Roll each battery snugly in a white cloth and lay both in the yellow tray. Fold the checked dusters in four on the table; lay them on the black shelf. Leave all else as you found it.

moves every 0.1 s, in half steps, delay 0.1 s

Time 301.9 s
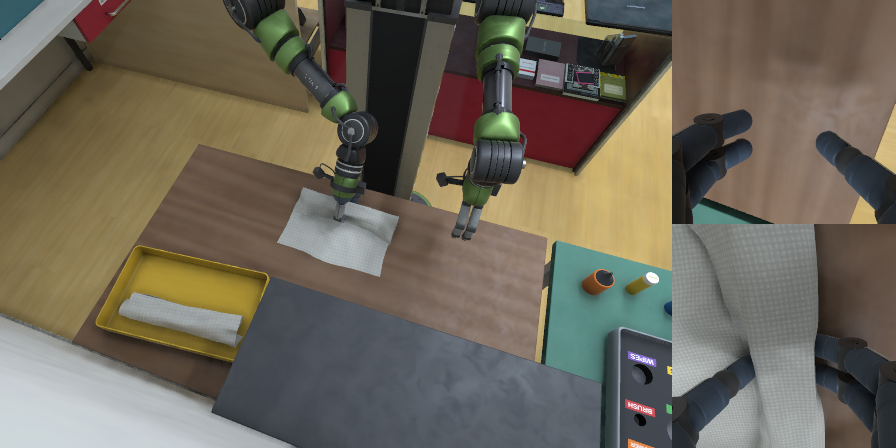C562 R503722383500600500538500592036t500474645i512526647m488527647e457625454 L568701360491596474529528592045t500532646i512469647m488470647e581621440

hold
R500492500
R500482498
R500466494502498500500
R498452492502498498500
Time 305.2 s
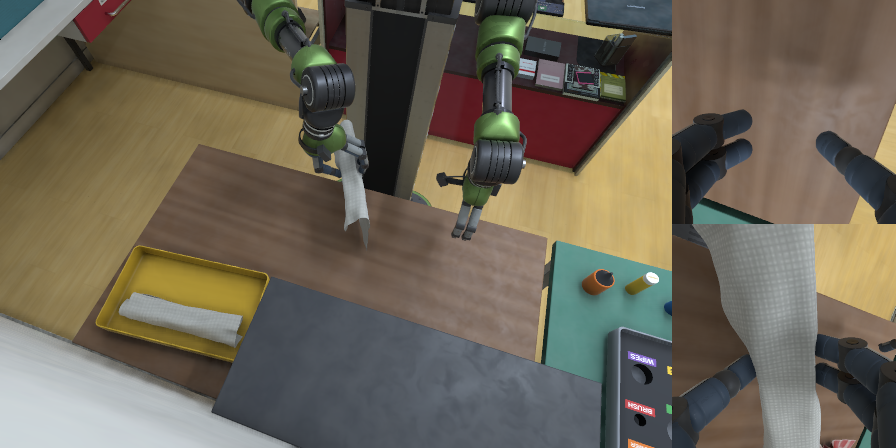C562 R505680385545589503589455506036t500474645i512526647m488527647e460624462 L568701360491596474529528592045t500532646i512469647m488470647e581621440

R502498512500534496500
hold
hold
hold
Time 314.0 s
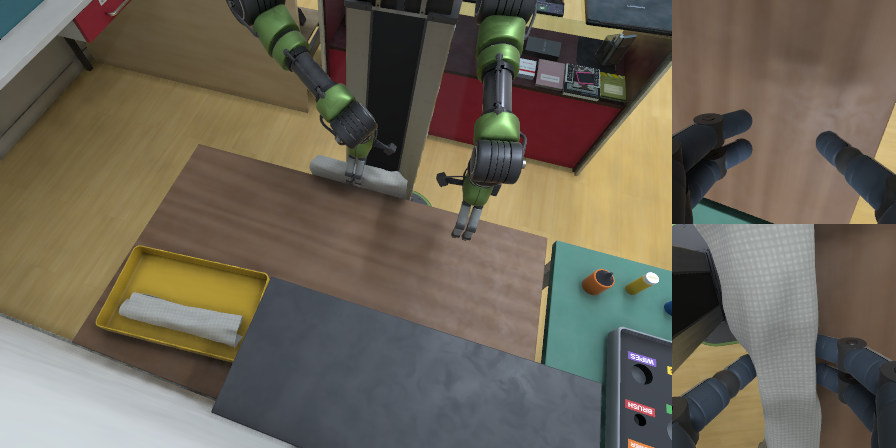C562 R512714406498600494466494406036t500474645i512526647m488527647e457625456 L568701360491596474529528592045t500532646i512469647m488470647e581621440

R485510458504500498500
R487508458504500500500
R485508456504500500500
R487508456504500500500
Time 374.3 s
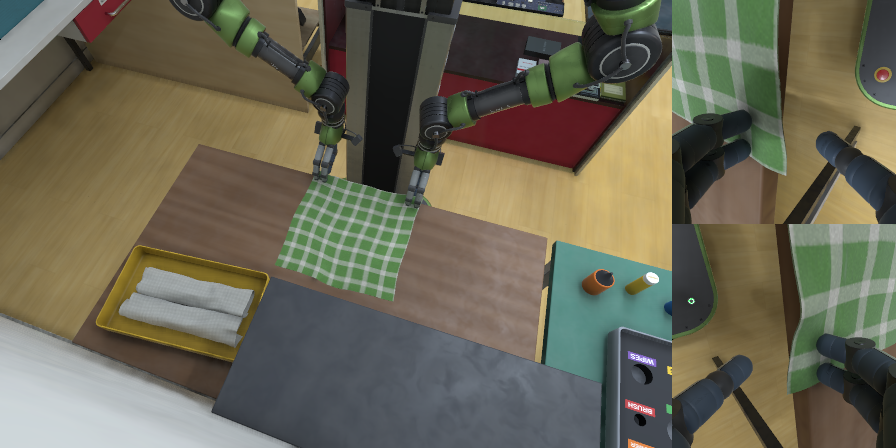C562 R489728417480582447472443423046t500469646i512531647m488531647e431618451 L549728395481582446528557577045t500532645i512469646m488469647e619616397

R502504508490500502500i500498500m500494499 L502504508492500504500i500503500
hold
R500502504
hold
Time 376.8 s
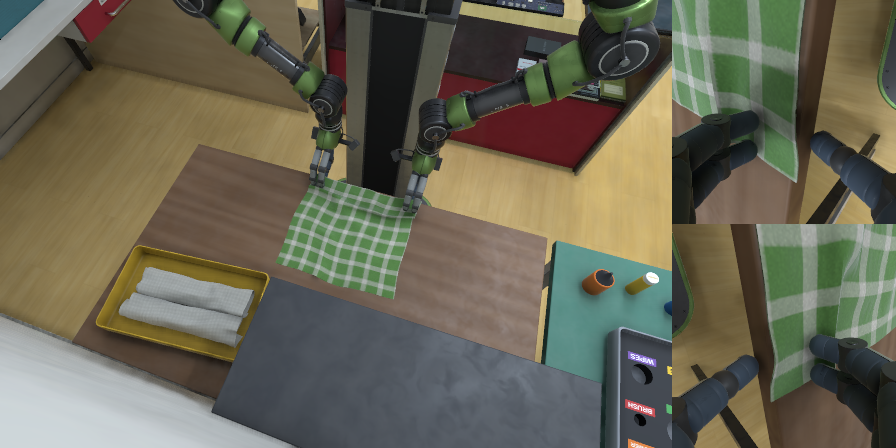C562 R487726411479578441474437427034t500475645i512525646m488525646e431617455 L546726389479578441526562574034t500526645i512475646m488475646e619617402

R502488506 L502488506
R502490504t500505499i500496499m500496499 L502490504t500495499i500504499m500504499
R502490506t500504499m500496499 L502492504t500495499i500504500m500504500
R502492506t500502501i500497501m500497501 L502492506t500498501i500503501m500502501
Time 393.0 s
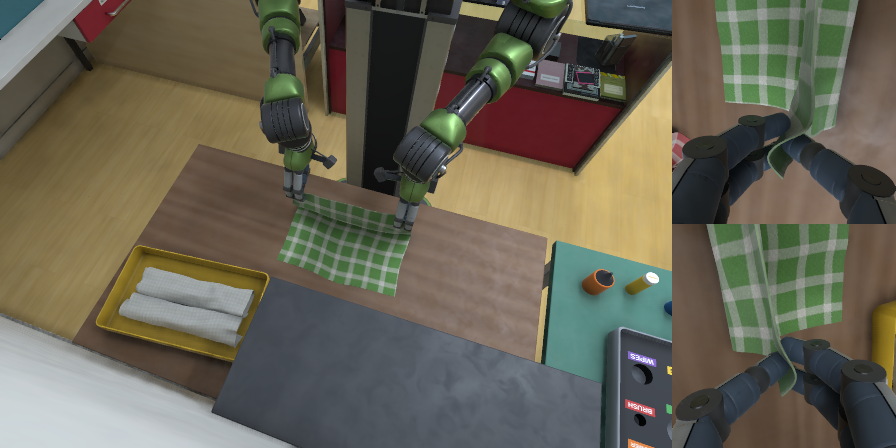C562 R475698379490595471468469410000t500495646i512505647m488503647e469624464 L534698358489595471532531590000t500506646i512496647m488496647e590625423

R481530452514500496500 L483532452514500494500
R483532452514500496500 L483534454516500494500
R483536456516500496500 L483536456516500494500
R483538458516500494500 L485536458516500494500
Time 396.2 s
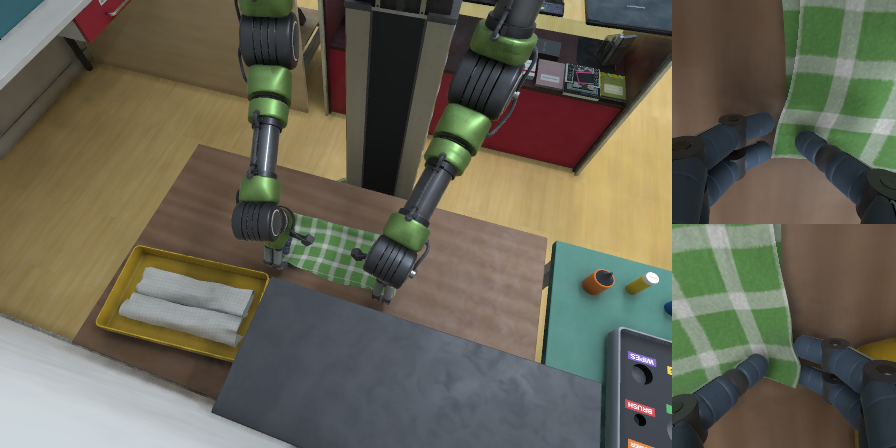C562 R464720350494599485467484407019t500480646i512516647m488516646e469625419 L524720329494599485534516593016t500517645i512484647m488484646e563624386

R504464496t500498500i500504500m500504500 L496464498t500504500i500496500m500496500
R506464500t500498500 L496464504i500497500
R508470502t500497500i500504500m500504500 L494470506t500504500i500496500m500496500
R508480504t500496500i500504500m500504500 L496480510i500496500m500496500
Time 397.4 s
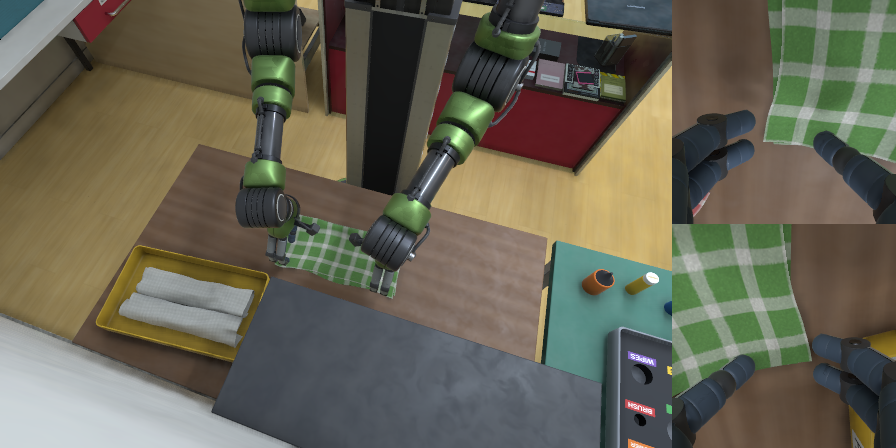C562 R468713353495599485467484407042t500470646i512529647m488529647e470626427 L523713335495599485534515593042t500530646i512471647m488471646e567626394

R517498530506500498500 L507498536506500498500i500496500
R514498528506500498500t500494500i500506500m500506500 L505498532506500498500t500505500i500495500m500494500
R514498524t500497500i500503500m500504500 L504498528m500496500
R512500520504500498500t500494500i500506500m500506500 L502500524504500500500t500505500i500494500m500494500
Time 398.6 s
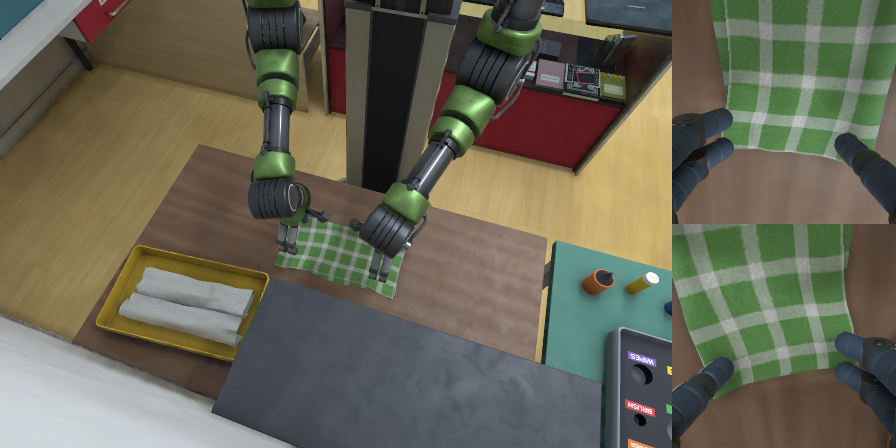C562 R474713362497600493466492406073t500454646i512544647m488545647e470627431 L524713344497600492534508594073t500546646i512455647m488456646e568626397

R506504508502500498500m500504500 L498502506504500498500m500496500
R506504506t500495500i500505500m500505500 L498502504t500505500i500495500m500495500
R504504504502500500500t500496500i500504500m500504500 L498504504t500504500
R504502502502500500500m500503500 L498504502502500500500i500496500m500497500
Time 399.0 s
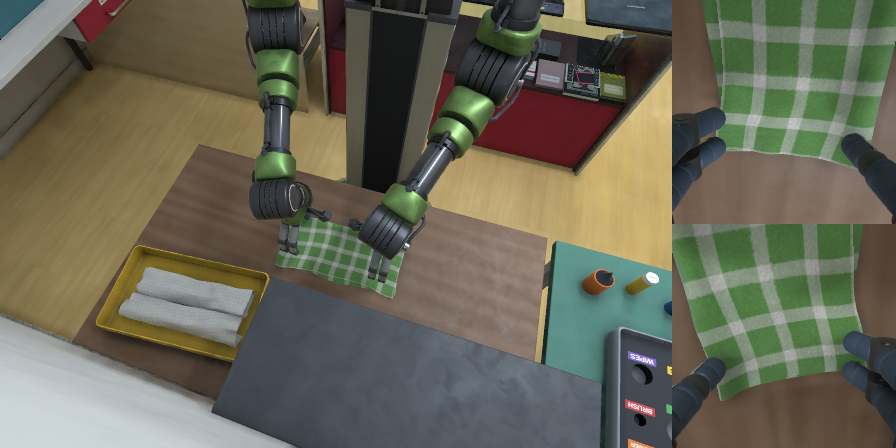C562 R475713363498600494466494406085t500449646i512550647m488550647e470627431 L524713345498600494534506594083t500551646i512451647m488450646e568626396

Lt500502500i500498500
R502500502
hold
hold
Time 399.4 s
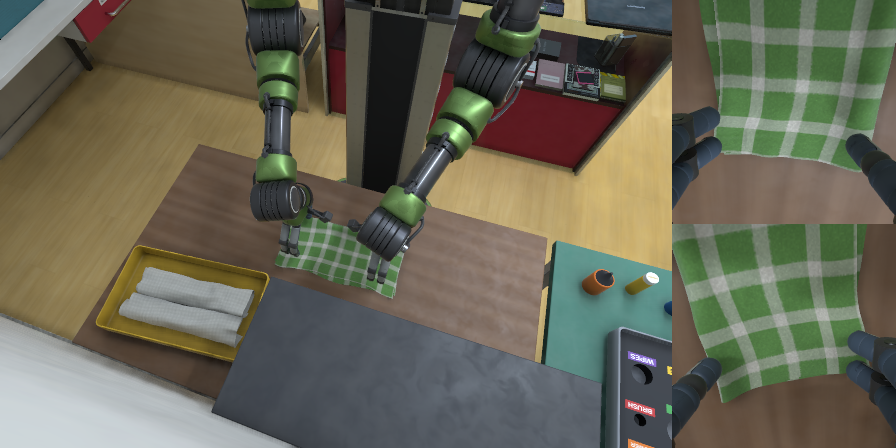C562 R475714363498600495466495406090t500446646i512553647m488552647e470627430 L524714345498600495534505594089t500554646i512447647m488448647e567626396

R500502502 L500500502
R500506500502500500500t500499500 L500504502m500501500
R500510500504500498500t500503500i500498500m500497500 L502510504502498498500t500499500i500501500m500501500
R500514498t500502500i500499500m500499500 L502514504504498498500t500501500i500499500
R500518498504498498500t500504500i500498500m500497500 L502518502504498498500t500496500i500503500m500503500
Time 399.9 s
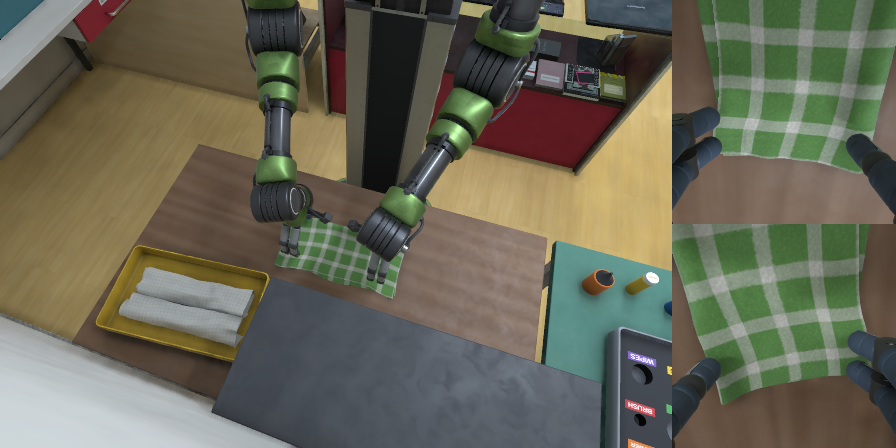C562 R475715363498600496466496406090t500446646i512553647m488552647e470627429 L524715346498600496534505594089t500554646i512447647m488448646e567626395

R500520496504498498500t500501500i500499500m500500499 L500520502504498500500t500498500i500501500m500501500
R500522498504498498500t500502500i500498500m500497500 L500522502504498500500t500497500i500503500m500503500
R500522500504500498500t500499500i500500499m500501500 L500522502504500498500t500501500i500501500m500499500
R500522500504500498500 L500520502504500498500t500501500
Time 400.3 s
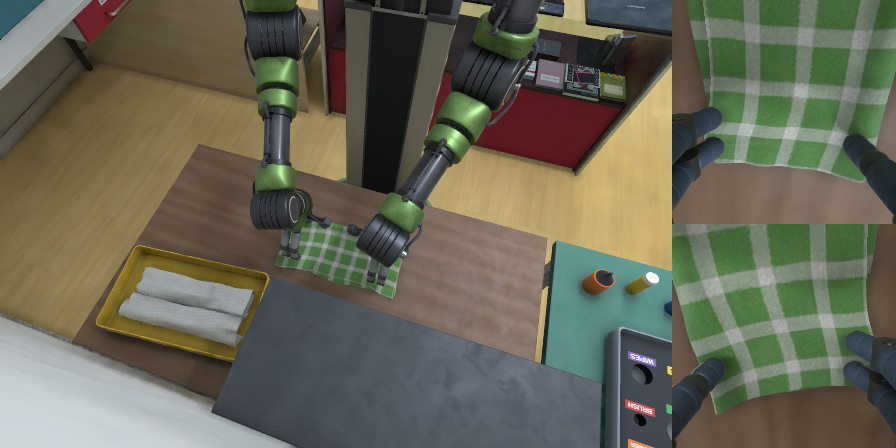C562 R475718362500600498467498406085t500449646i512551647m488550646e470626425 L524718346499600498533502595085t500552646i512449647m488450646e565626393

R500520502i500501500 L502520502m500499500
R500516502502500500500 L502516502
R500510502502500500500 L500512502502500500500
L500506502
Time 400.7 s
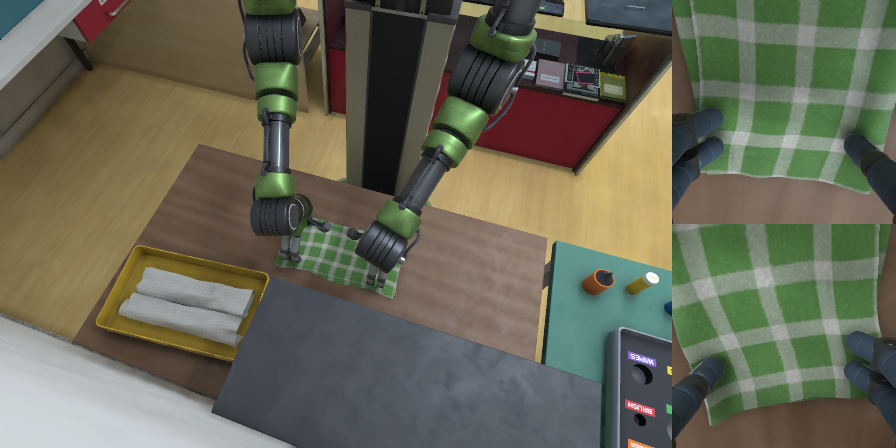C562 R475722362501600500467500406086t500448646i512551647m488551647e470626422 L524721346500600500533500595086t500552646i512449647m488449646e563625390

hold
Li500499500
Ri500499500
Rt500500499
hold
R502502502
R502504502500500502500 L500502502498500500500
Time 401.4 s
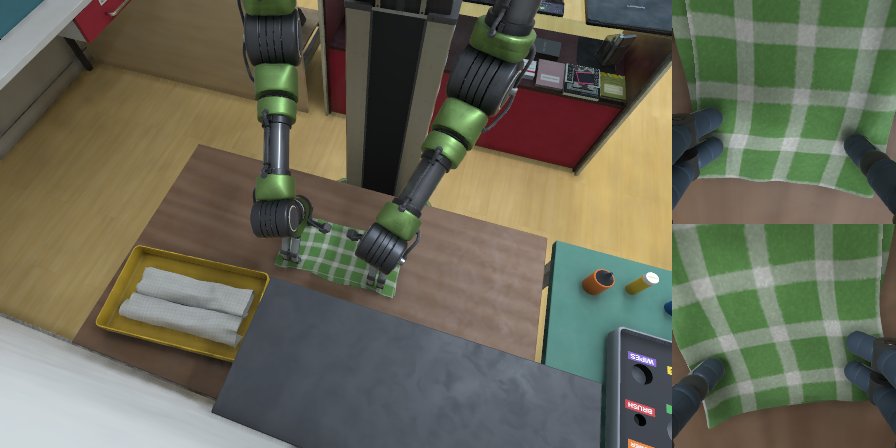C562 R475722362501600501467501406086t500448645i512551647m488551647e470625421 L524722346500600501533499595086t500552646i512449647m488449646e563625390

R502504502498498502500 L502502504498498500500
R500504502500494500500 L504502508500496500500
R500502500500488500500 L506502516500490500500
R500502498502482500500t500500501 L508500526500484500500
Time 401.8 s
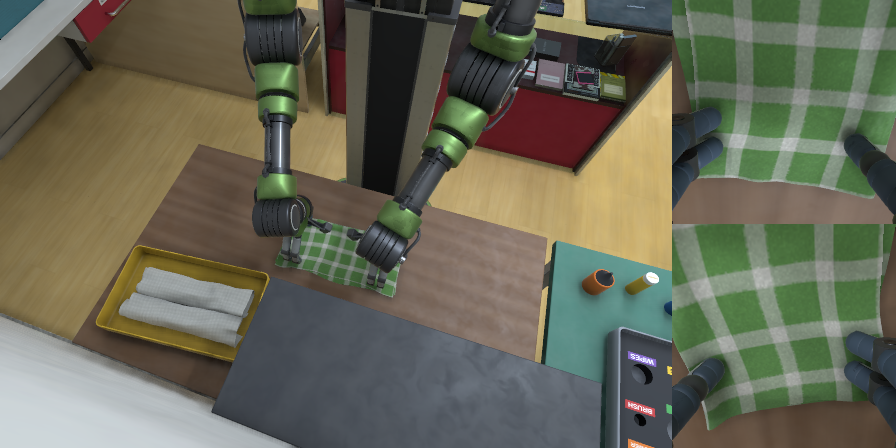C562 R475722362500600500468500405086t500448645i512551646m488551646e470626422 L524722346500600500531500595087t500552646i512448647m488449646e564625391

R502502496502478500500 L511500534500478500500i500501500m500501501
R502502494502472500500 L513502542502474500500
R504502492502470500500 L513500546502470500500
R506502492502468500500 L513502548502468500500i500502500
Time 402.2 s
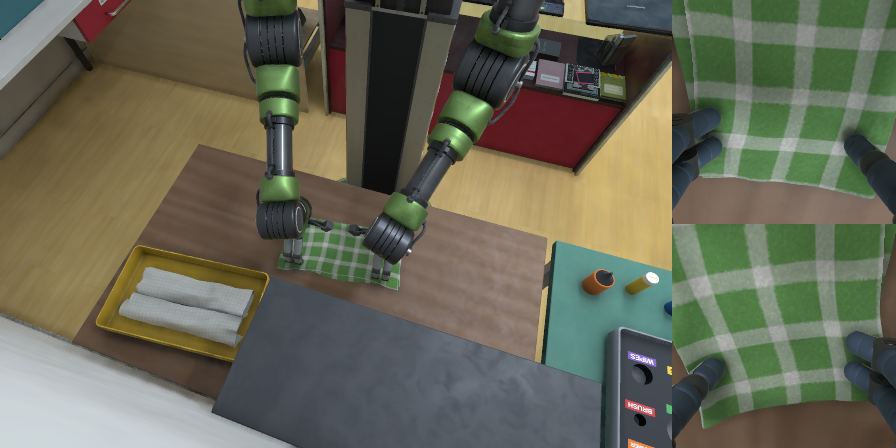C562 R475722361499600500480500402086t500448646i512551646m488551646e471625420 L525722351500600499520501598087t500552646i512448646m488448647e567626395

R506502490502468500500 L511502548502468500500t500498500i500503500
R506502490502466500500 L509502548500468500500t500494500i500505500m500505500
R508502490502466498500t500500499m500501500 L509502550502468500500t500493500i500506500m500506500
R510502490502466498500 L507502550502468500500
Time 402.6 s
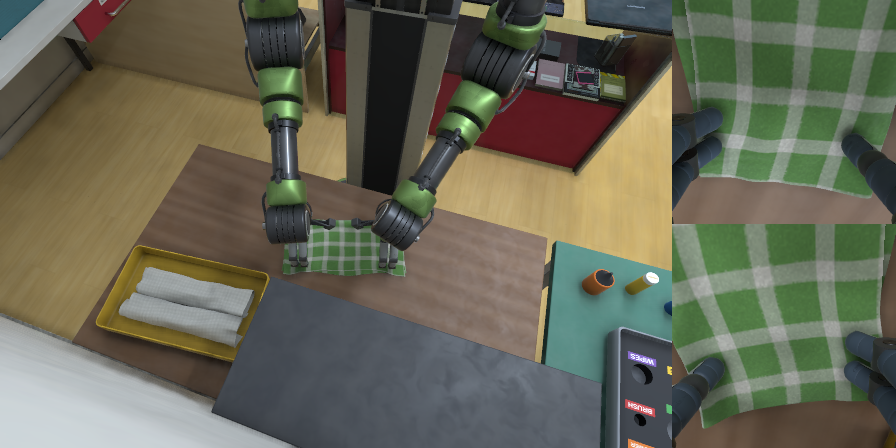C562 R476722359499600500498500400086t500448646i512551646m488551646e471625418 L527722359500600499502501600082t500549646i512450646m488449647e572627402

R510502490502468500500 L505502548502468500500t500497500i500505500m500505500
R512502490500468500500 L505502546500468500500t500498500m500505500
R512502492500468500500t500500501 L503502546500468500500
R514502492502468500500 L501502548502468502500i500503500
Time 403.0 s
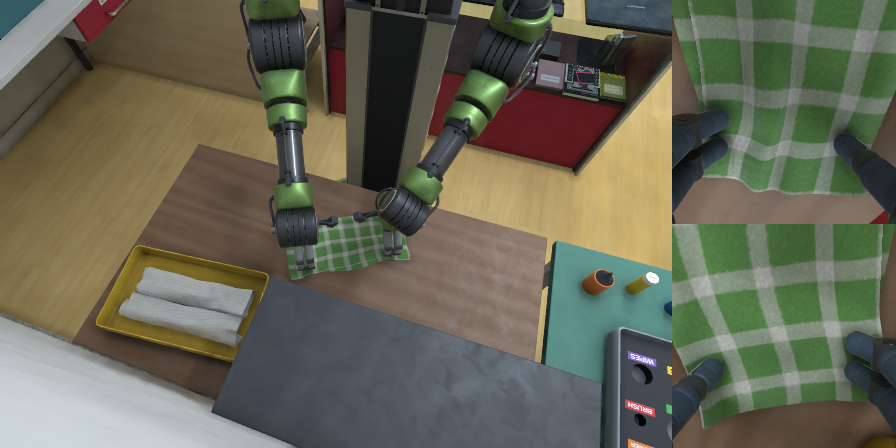C562 R477722357500600499516499401086t500448645i512551646m488551646e473624415 L528722366501600499484501599074t500544646i512454646m488453646e577627409

R514502490502466500500 L499502546502468502500t500499500m500503500
R516502490502466500500 L499502546502468502500
R518502490502466500500m500501501 L497502544500466500500
R518502492502468502500 L497502544500466500500i500502500
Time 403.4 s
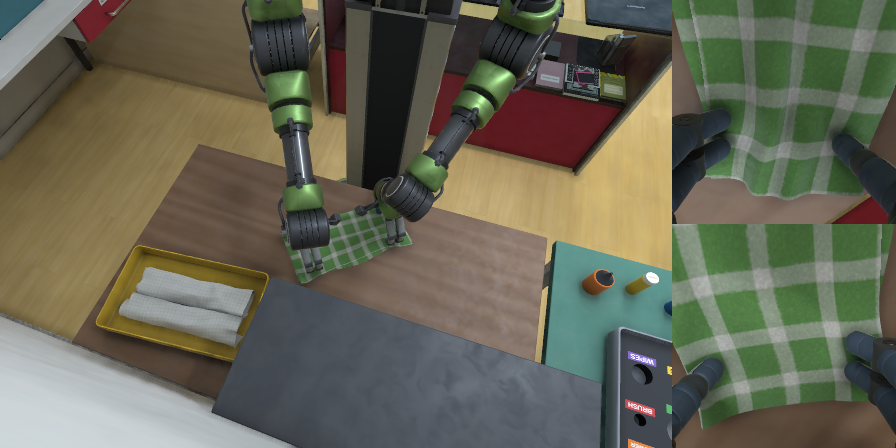C562 R479722356500600499533499406086t500448646i512551646m488551646e474623413 L528722373500600500467500594071t500543646i512455646m488454646e582627414

R518502492502468500500 L495502544500468500500
R520504492502468500500 L493502542502468502500m500502500
R522504492502466500500i500500501 L491502540502468502500
R522504492502466500500 L491502540500468500500i500502500
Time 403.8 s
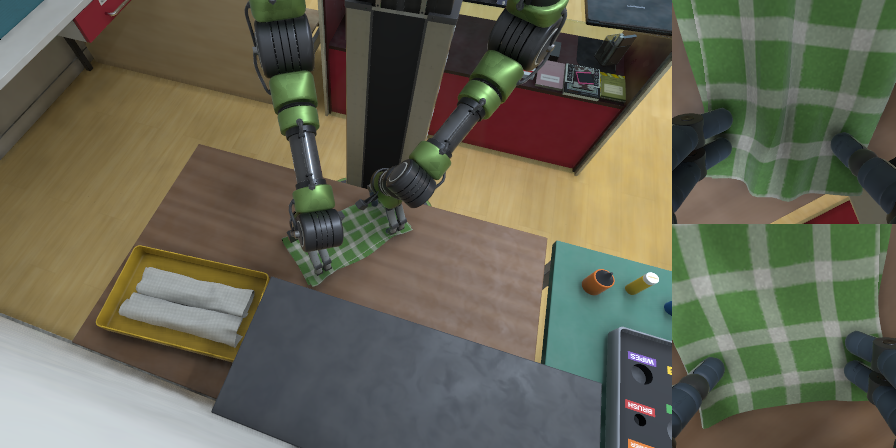C562 R482722354500600499549499413086t500448646i512551646m488551647e476623412 L526722380500600500450501587070t500543645i512456646m488455646e587626419

R524502494502466500500 L489502540500468500500
R524504494502468502500t500500499 L489502538500468502500i500502501
R526504494502468502500t500502500i500499500m500499500 L487502536500468502500
R524504494502468502500t500505500i500496500m500496500 L485502534500468502500m500502500
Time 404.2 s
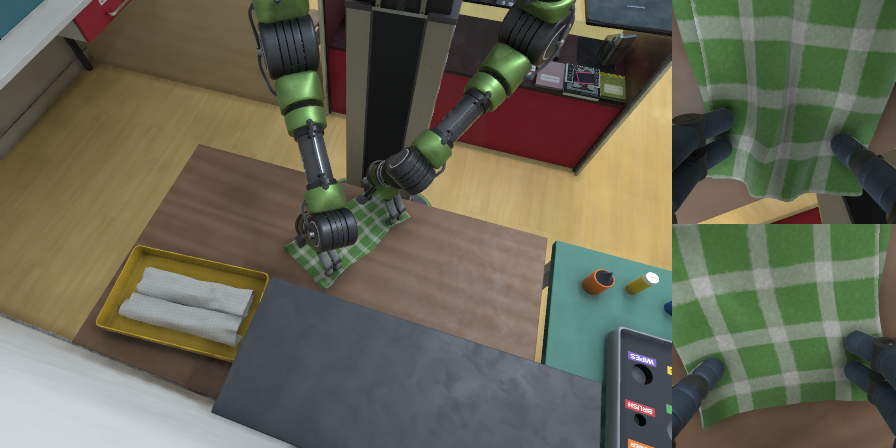C562 R486722352500600499564499423086t500448646i512551647m488551647e478622411 L525722386501600499436501577069t500543645i512457646m488456646e592625421

R526504496502466500500t500507500i500495500m500495500 L485502534502466500500
R526504496502466500500t500505500 L483502532502466500500
R528504497502466502500t500503500i500496500m500497500 L483502530502468502500
R528502497502466502500t500502500i500497500m500497500 L481502530500468502500
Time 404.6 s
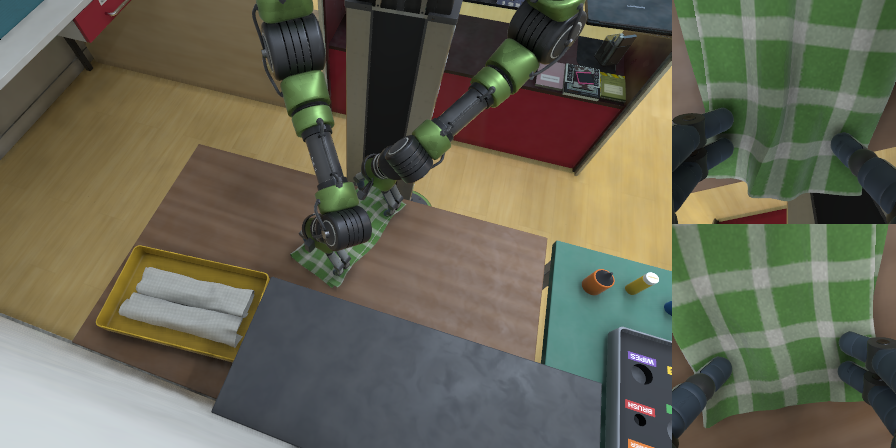C562 R490722351501600499577499436075t500454646i512546647m488546647e480622410 L522722391501600500423501564069t500543645i512457647m488456646e597624421

R528502497502466502500 L479502528500468502500
R528504497502468502500t500502500i500498500 L478502526500468502500
R526504498502470502500m500499500 L478502522502468502500
R526504498500472500500t500502500i500499500 L480502520502472502500
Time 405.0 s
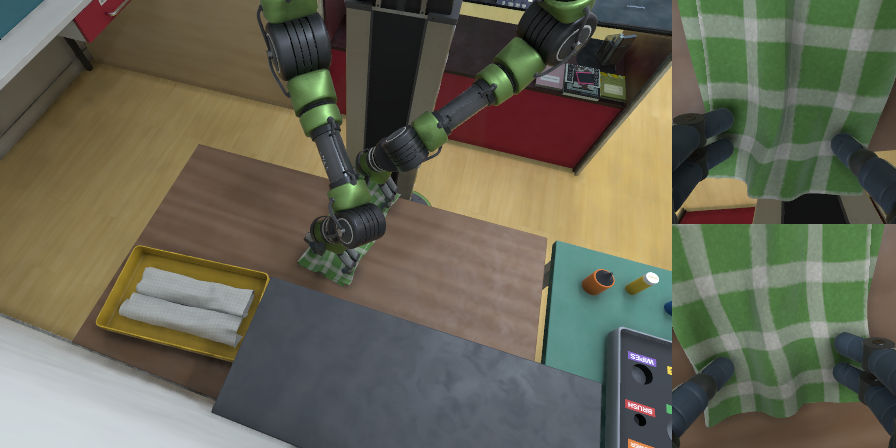C562 R494722350500600500587500451070t500456646i512543646m488542646e482622410 L519722395501600499413501549069t500543645i512457647m488457646e601623419

R522502500500474500500 L482502516500476500500
R516502500500480500500i500499501m500500501 L484502512500480500500
R510502502502486502500 L488502508
R506502502t500501500 L492502506
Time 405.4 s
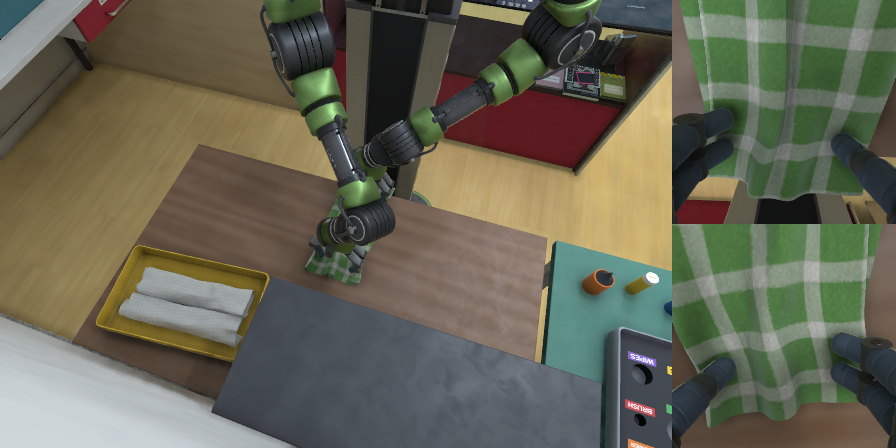C562 R498722349501600500593499463067t500457646i512541646m488540646e484621410 L516722397501600500407501537069t500543645i512457647m488457646e602623417

Rt500502500 L496502504500496502500
Rm500501500
Rm500501500
Rt500501500i500499500
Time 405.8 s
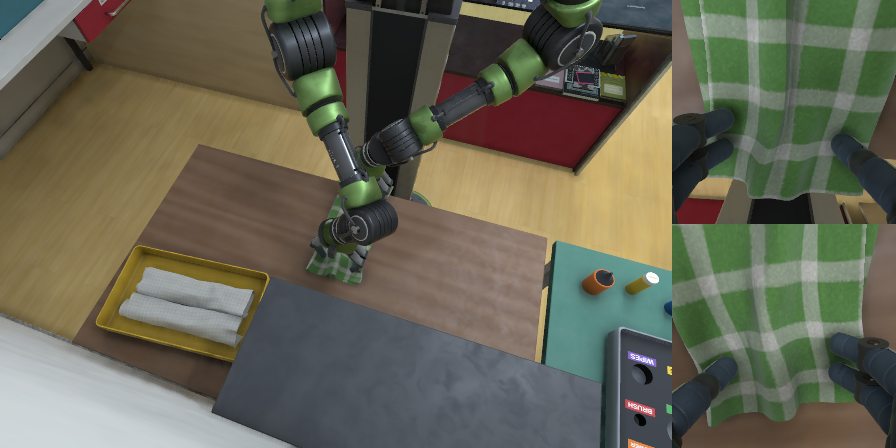C562 R498722349500600500594500465064t500458646i512540647m488539646e484621409 L516722397501600500406501535069t500543646i512457647m488457646e602623416

R500500502500500500500t500501500 L500500502500500500500
Rm500501500
Rt500501500
Rm500500501
R500498502500500500500 L500500502
Rt500501500
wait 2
Rm500500499
R500502502t500499500i500501500m500502499 Lt500501500i500499500m500499501
R498504504500500502500t500494500i500507500m500507500 L498502502t500505500i500495500m500495501
Rt500488500i500512500m500513500 Lt500510500i500491500m500491500
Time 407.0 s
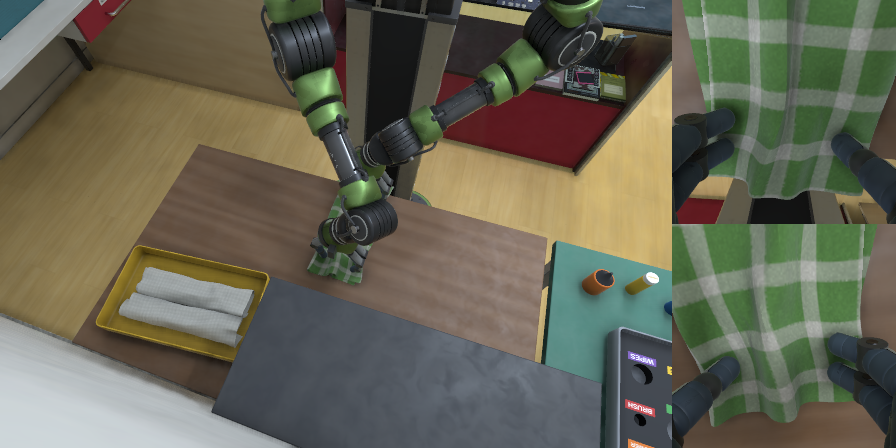C562 R498722349501600500594499465063t500459646i512539646m488539646e484621410 L516722397501600500406501535069t500543646i512457647m488457646e602623416

Rt500488500i500513500m500513500 Lt500510500i500490500m500491500
Ri500512500m500512500 Li500491500m500492500
Ri500509500m500510500 Li500493500m500494500
Ri500507500 Lm500495500
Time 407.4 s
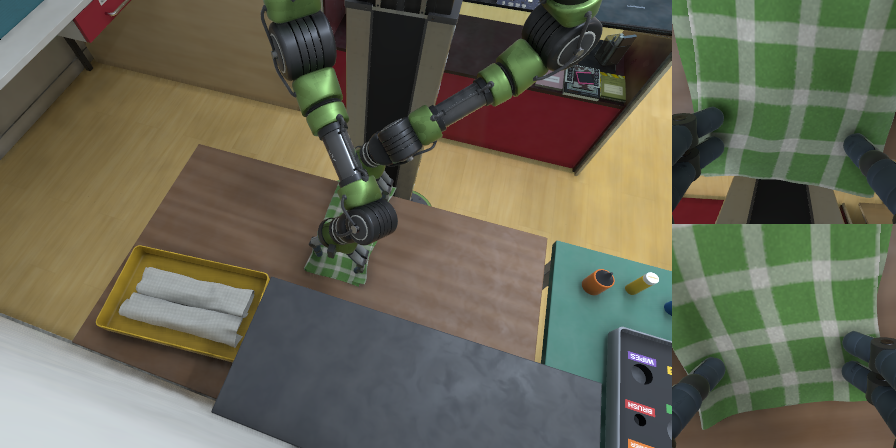C562 R498722349500600500594500465086t500448646i512551647m488550647e484621410 L516722397501600499406501535087t500553646i512449647m488448647e602623416

Rt500498500m500506500 Li500497499m500497499
hold
Lt500499500i500499500m500499500
Rt500497499m500504499 Lt500494500i500504501m500504501
hold
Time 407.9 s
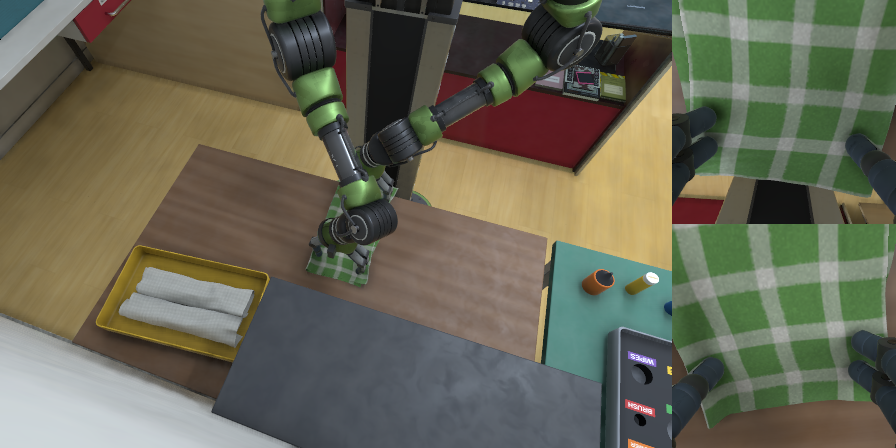C562 R498722349500600500594500465090t500448646i512555647m488554647e484621410 L516723397501600500406501535091t500553646i512445646m488445646e602623416

Rt500496499i500501499 Lt500496500
Lt500498500i500504500m500504500
Ri500501500m500501500 Li500503500
Rt500497500i500501500m500499500
hold
Rt500497500i500500501m500499500
Rm500499500
hold
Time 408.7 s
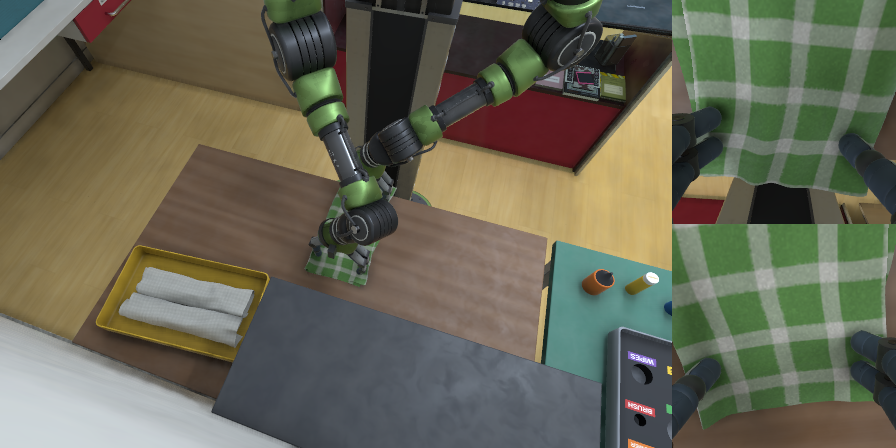C562 R498722349500600500594500465092t500445645i512554647m488555646e484621410 L516722397501600499406501535083t500548646i512448647m488449647e602623416

Rm500499500
Ri500499500
Rt500499500i500501500m500498501 L498500502t500501500m500501500
R498494504500500500500t500505501i500498500m500496501 L500492502500502500500i500501500
R498484504498502498500t500510501i500494501m500492501 L500484502t500502500i500502500
R496472506498504494500t500517500i500488500m500487500 L500470500500506498500t500502500m500501500
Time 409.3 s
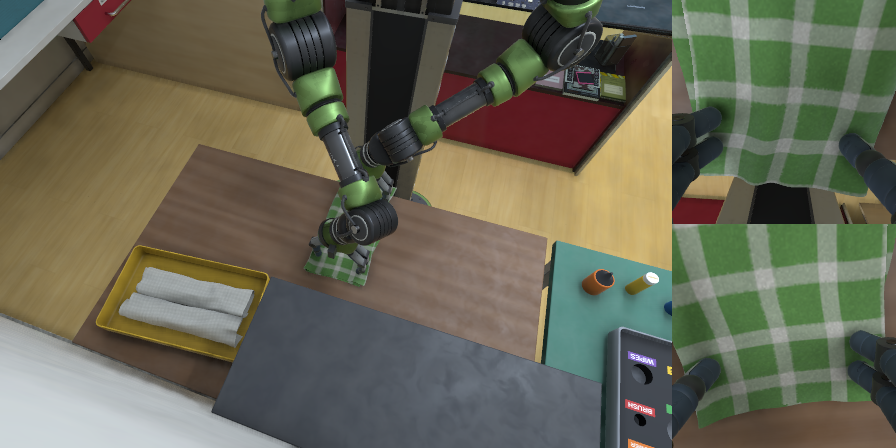C562 R498722349501600500594499465091t500446646i512554647m488553647e484621410 L516722397501600499406501535083t500549646i512449647m488449647e602623416

R494464506496508492500t500523497i500482499m500482499 L502462500500508498500t500501500i500503500m500503500
R488464510496512490500t500520496i500483498m500483498 L504464500498512496500t500496500i500502500
R482470514496516488500t500491500i500503500m500505500 L508472500496516494500t500498500i500503500m500504500
R474476522496522488500 L512480498494522494500t500495500i500503500m500503500
